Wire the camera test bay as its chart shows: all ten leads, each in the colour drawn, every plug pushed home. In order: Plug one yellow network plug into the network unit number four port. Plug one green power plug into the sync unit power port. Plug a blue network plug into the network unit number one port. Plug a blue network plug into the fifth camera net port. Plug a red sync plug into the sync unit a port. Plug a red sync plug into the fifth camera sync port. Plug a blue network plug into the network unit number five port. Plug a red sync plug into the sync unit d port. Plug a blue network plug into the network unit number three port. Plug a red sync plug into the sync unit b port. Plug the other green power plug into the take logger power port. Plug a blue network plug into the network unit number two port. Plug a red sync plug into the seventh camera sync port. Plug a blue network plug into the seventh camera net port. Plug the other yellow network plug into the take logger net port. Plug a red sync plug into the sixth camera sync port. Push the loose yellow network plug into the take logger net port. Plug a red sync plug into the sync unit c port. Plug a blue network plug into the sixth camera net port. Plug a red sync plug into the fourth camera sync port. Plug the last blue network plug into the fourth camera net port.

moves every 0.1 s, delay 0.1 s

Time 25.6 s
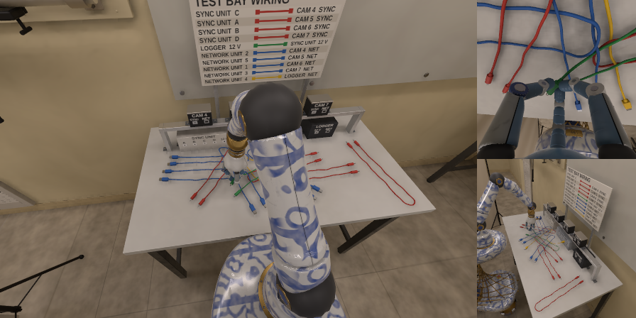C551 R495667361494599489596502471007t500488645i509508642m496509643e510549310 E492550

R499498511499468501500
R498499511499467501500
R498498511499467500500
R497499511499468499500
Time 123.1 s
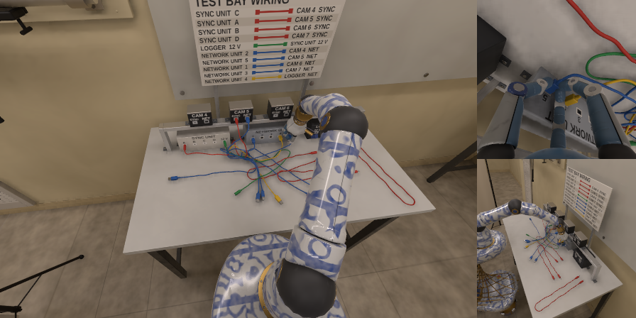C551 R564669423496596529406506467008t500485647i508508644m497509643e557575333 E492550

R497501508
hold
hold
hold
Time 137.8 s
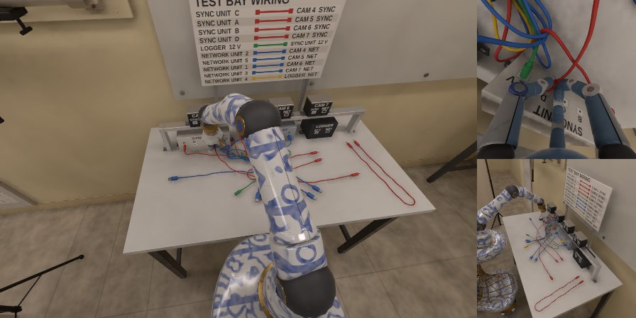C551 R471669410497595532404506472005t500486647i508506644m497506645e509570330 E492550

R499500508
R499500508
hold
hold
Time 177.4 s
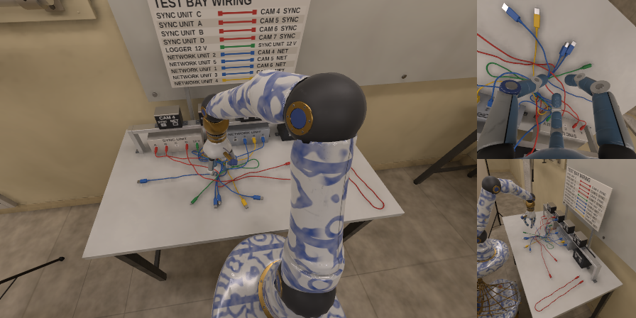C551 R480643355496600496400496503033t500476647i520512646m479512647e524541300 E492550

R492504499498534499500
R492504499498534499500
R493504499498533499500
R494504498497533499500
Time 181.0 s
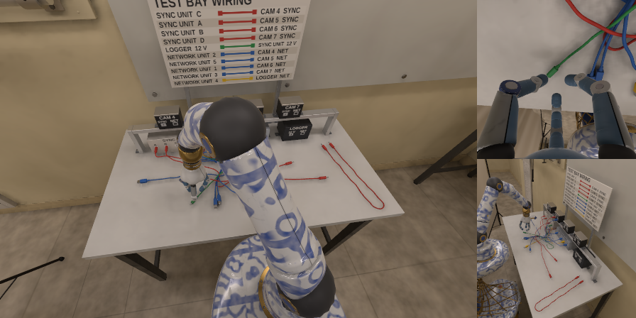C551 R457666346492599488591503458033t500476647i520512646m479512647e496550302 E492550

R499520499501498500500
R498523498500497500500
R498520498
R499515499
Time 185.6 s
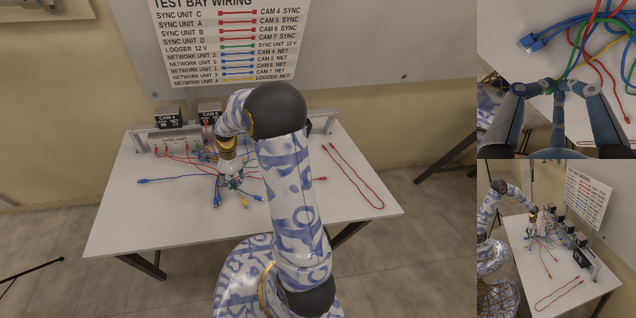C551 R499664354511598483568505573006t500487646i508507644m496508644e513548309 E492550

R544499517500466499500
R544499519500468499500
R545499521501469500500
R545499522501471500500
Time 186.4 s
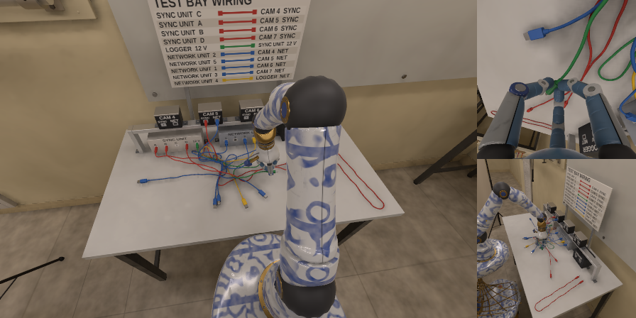C551 R537664372520598498488505599006t500487646i508507644m496508644e529548313 E492550

R548498522501476499500
R548498520501477499500
R547497517501479499500
R545497517501482498500
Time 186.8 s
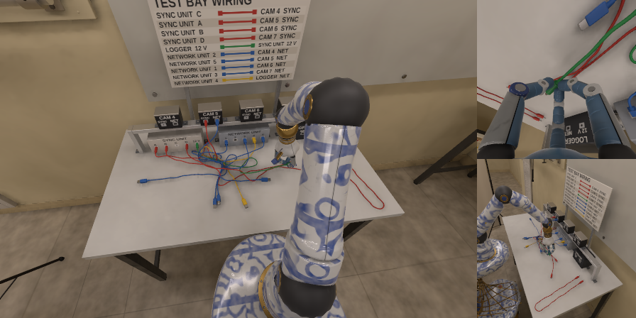C551 R554664379520598504460505592006t500487646i508507644m496508644e537550315 E492550

R544498519501484498500
R541500525501485498500
R537502530501487498500
R532503534501488498500e523521515
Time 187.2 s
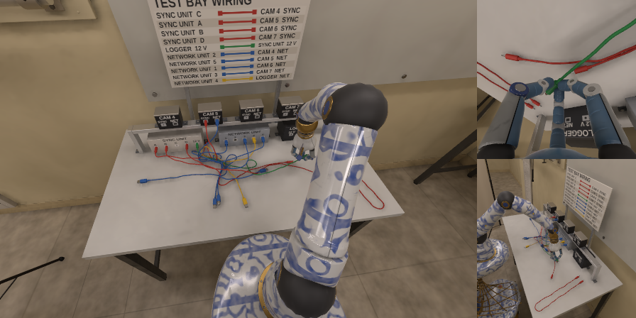C551 R574663390521597510438505579006t500487646i508507644m496508644e549556319 E492550

R528504536502488498500
R521505534502486499500
R513505529502484499500
R503503521501479499500
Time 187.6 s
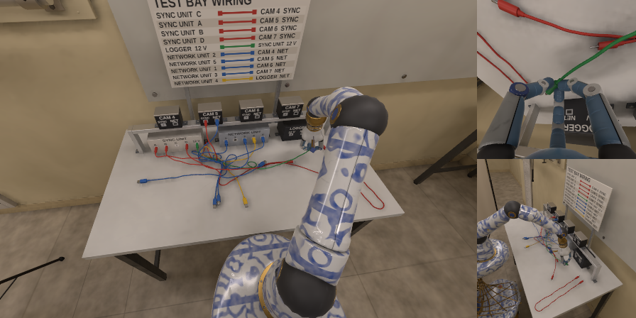C551 R583665404520597515424505565006t500487646i508507644m496508644e558565325 E492550

R495502513501475499500t500520489i484488488m516486487
R489501506501472500500t500518491i486490491m513487489
R487501503501470500500t500516492i488491492m512488491
R486502504501470500500t500518490i485489490m514487489
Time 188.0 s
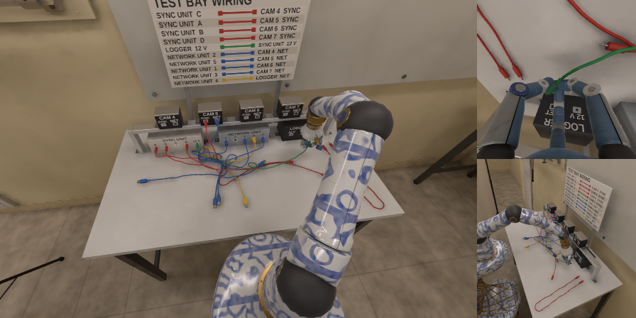C551 R580666407514597521407506536006t500487647i508507644m496508644e561567324 E492550

R487504507501471500500t500520488i483488487m517485486
R489507509500472500500t500522487i481486485m519484484
R491508511500474500500
R492509511500477501500
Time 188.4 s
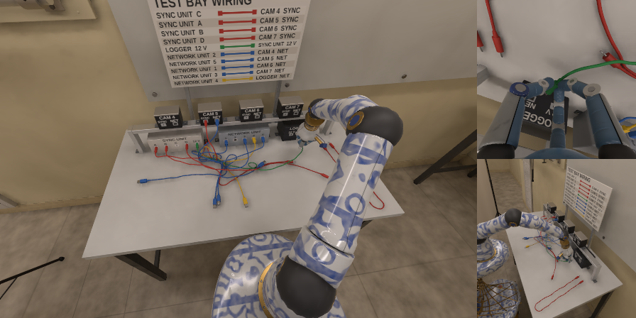C551 R575668411503597525401506491006t500487647i508507644m496508644e568571324 E492550

R493508510500480501500t500517491i487490491m513487490
R495506507501485500500t500516492i488490492m512488491
R497503505501490500500m512488490
R498501503
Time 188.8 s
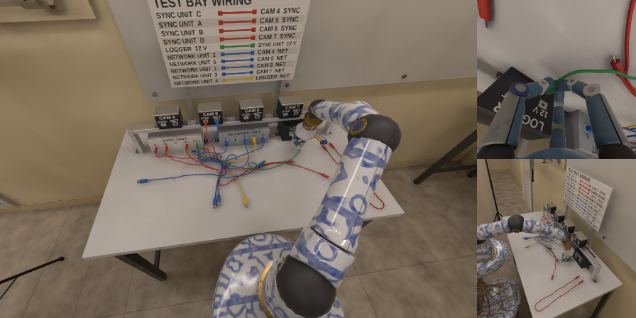C551 R572671414498597526405506470006t500487647i508507644m495508644e571576325 E492550

Rt500517491i487490491
hold
hold
R496498503501502500500
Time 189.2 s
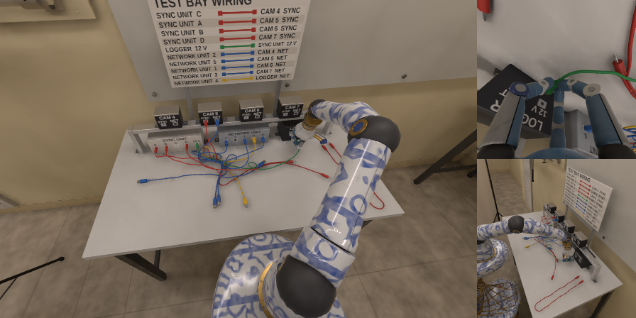C551 R572671415497597526406505468006t500487647i508507644m495508644e572577326 E492550

R493497506502505500500
R491496508502506500500
R492496508502506500500
R494497508
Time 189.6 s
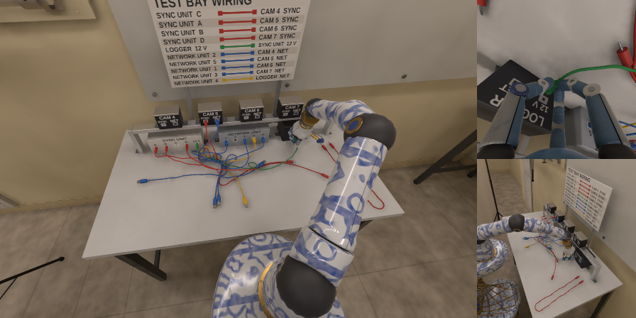C551 R569670418499596528403506475006t500487647i508507644m496508644e569576327 E492550

R497500507
R498502506
R498502506
R498502505
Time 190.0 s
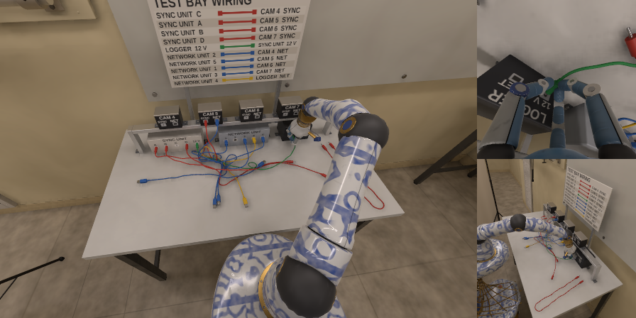C551 R568670421499596529403506476006t500487647i508507644m496508644e567578329 E492550

R498501505501500500500
R498497504503497500500
R499494503505495500500t500518490i486489490m513487489
R499494502504496500500t500520489i484488488m515486487
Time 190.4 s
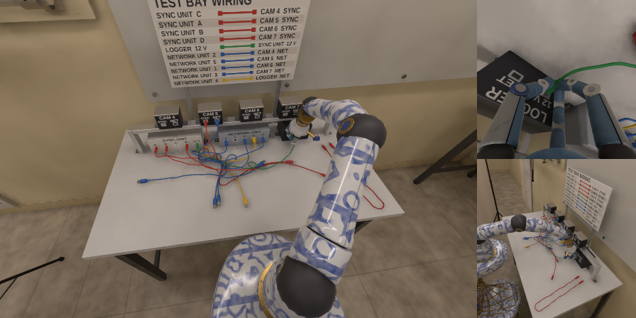C551 R567670422498595531404507474006t500487647i508507644m496508644e567578329 E492550

Rt500522488i481487486m518484485
Rt500523487i481486485m519484484
hold
R499499502
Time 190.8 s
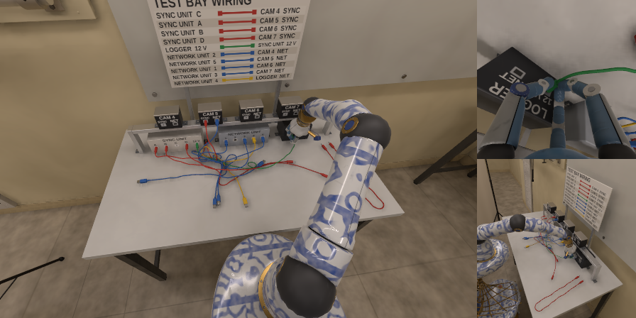C551 R567669422498594533404507472006t500487647i508507644m496508644e568577328 E492550

hold
hold
R498500504t500526484i477484481m522481479
R498500506t500529481i473482477m525479475
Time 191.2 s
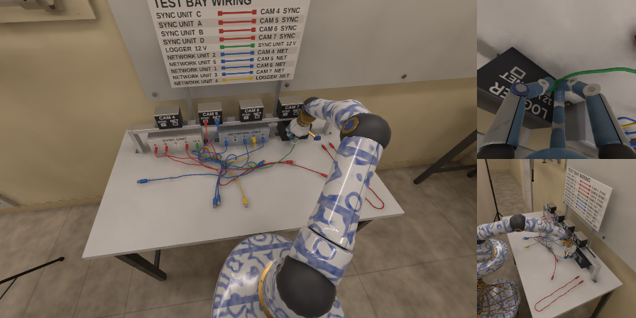C551 R567669423498594533404507472006t500487647i508507644m497508644e568577328 E492550

R497500508t500529480i473481475m526479473
R497499508t500529480
R497499509501499501500
R497499510
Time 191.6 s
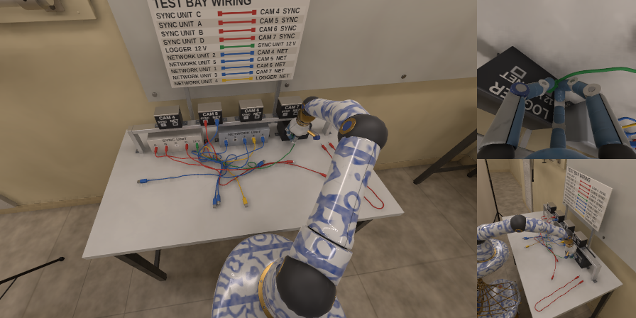C551 R567669424497595532404507472005t500488646i508507644m497508644e568579330 E492550

R497500509
R497500509
hold
hold
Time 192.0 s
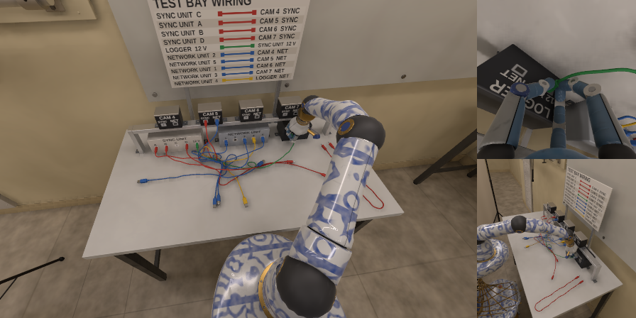C551 R567669425497595532404507472006t500488646i508508644m498509644e568580331 E492550

hold
hold
hold
hold
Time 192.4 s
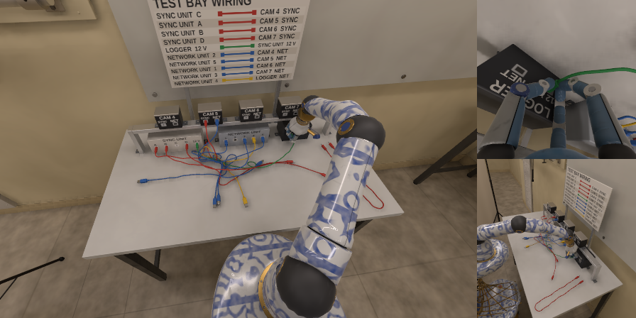C551 R567669425497595532404507472006t500488646i508508644m498509644e568580331 E492550

hold
R499500503
R501500498
R501500498
hold
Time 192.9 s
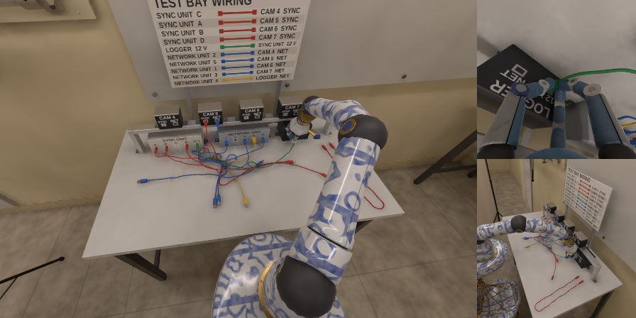C551 R568669424497594533404507471005t500488646i508508644m497509644e568579329 E492550

Rt500526484i476483480m523480478
Rt500522487i480485484m519482482
Rt500518490i484487489m514485487
Rt500514493i489490493m510488491
Rt500510495i494493496m505491495
R501500500t500506497i499496499m500494498
hold
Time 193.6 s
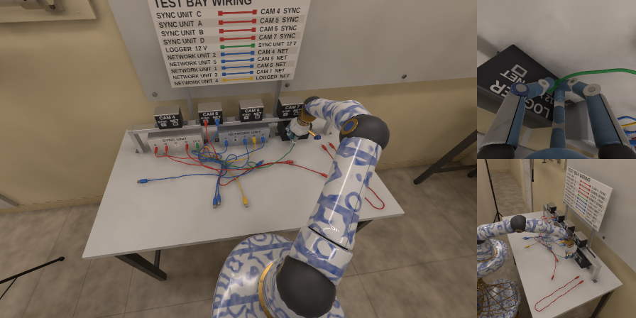C551 R568669424497594533404507471006t500487647i508508644m496508645e569578329 E492550

Rt500507497
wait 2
R501500499t500506497i499496499m501496498
Rt500500498i504498500m496499500
R501500498t500494500i509501502m490502502
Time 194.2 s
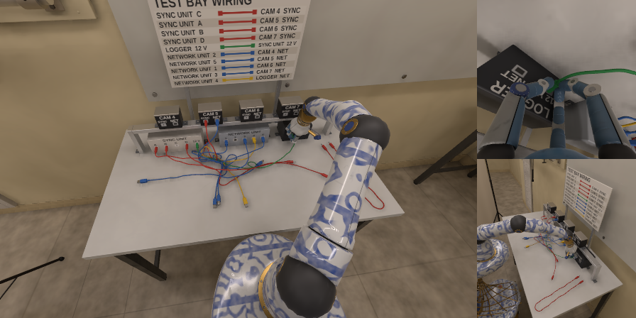C551 R568669424497594533405507471008t500487647i508509644m494509645e569578328 E492550

R502498495t500492500i510502502m488503502
R503491488t500493501i510502503m488502502
R503484481t500498500i507500502m495500501
R503479474t500497500i509501501m496501500
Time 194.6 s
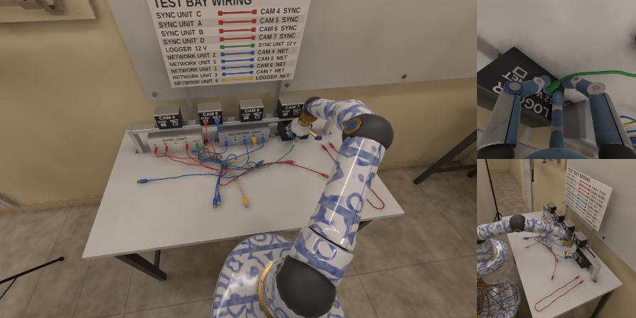C551 R568668421497594533404507471024t500479647i515511646m483511647e570576326 E492550

R501479470499499500500t500497500
R496479465497496500500i501501500
R490480461496494500500
R482482457494491499500
